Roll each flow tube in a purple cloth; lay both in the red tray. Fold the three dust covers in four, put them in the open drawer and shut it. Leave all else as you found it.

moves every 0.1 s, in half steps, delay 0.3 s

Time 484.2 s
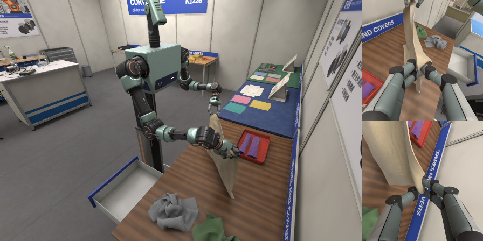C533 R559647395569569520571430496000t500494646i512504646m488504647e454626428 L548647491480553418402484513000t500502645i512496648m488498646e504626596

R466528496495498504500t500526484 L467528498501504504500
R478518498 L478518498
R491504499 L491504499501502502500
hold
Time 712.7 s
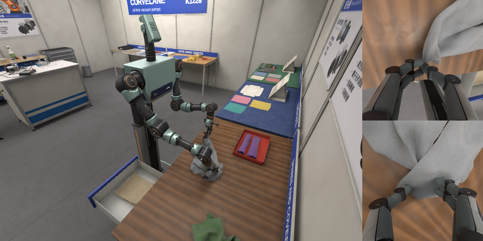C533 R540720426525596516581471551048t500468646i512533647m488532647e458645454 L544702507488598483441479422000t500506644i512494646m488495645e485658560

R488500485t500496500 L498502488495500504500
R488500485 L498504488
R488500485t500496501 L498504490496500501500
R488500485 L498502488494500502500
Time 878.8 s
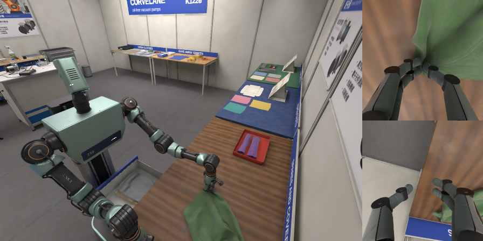C533 R458698310523596484526510596040t500471646i512528647m488528647e387680358 L534723401501600501432502426001t500509647i512490648m488492648e465665442

hold
hold
L496504501
hold
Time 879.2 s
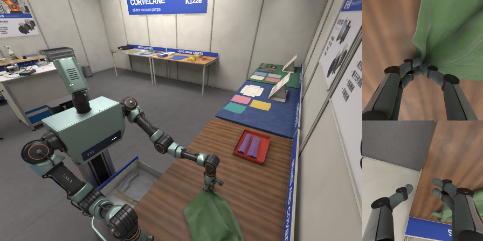C533 R457698310523596484526510596040t500471646i512528647m488528647e387680358 L533723401501600501432501426000t500507647i512490647m488492648e465665442

hold
L496504500500500500500
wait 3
L496504500
hold
hold
L496504500500500500500
hold
hold
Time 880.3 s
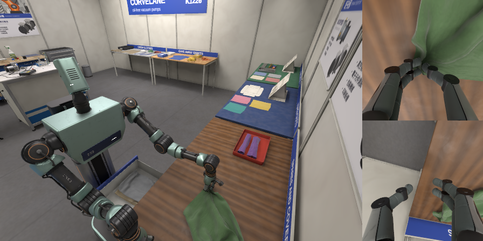C533 R457698310523596484526510596040t500471646i512528647m488528647e387680358 L533723401501600502432502426000t500507647i512491647m488491648e465666442

L494506500
hold
hold
L496506500
hold
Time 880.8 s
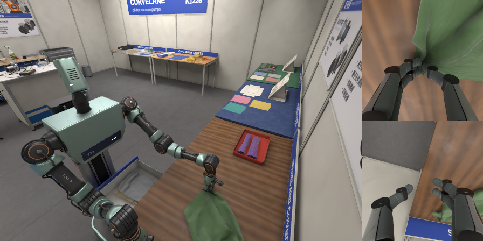C533 R457698310523596484526510596040t500471646i512528647m488528647e387680358 L533723401501600502432502426000t500507647i512491647m488491648e465666442

hold
L496498501
L495490504
L498484507498500501500
L499480509
L499480509499500503500
L499478509498500501500
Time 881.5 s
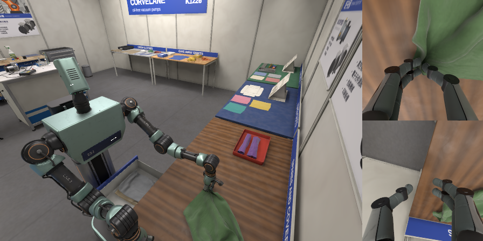C533 R458698310523596484526510596040t500471646i512528647m488528647e387680358 L533722401501600502432502426000t500507647i512491647m488491648e464666442

L496466519497502497500
L491456531495506491500
L491450538494506490500
L491450538492506490500
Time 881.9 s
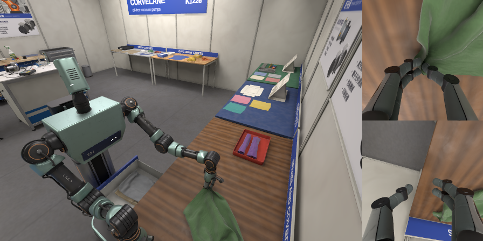C533 R458698310523596484526510596040t500471646i512528647m488528647e387680358 L533718403500600500432500426000t500507647i512491647m488491648e465666444

L491450538493506492500
L492454533495506491500
L495470521
hold
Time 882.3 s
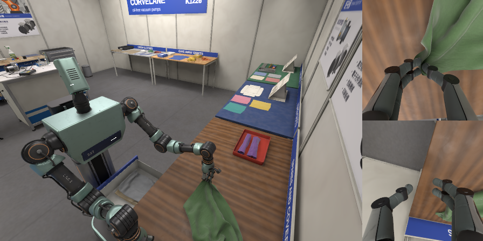C533 R458697310523596484526510596040t500471646i512528647m488528647e387680358 L532708410507600495429502429000t500507647i512491647m488491648e462673452

hold
L497498499
hold
hold
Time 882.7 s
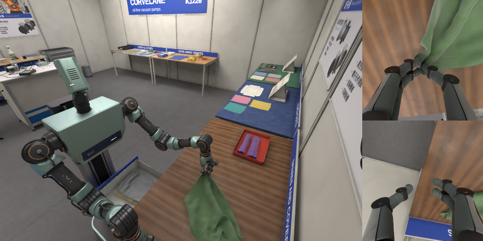C533 R458698310523596484526510596040t500471646i512528647m488528647e387680358 L531702415511599492427503431000t500507647i512491647m488491648e462675458

hold
R498494501 L498492501
R498482501e501482497 L497482499e501482497
R498468501e501466497 L498468501e499468498
R496458501e501458497 L498458501e501458497
R496450501e503456497 L496450501e503456497
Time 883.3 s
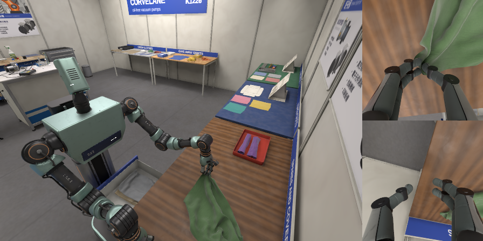C533 R458697310523596484526510596040t500471646i512528647m488528647e387680358 L531701415511599492427503431000t500507647i512491647m488491648e463674458

R498448501e505454496 L496446501e503456497
R500452500e503454497 L498450501e503456497
R498460501e501458497 L498460501e501458497
R497458499e501458497 L498458501e501458497
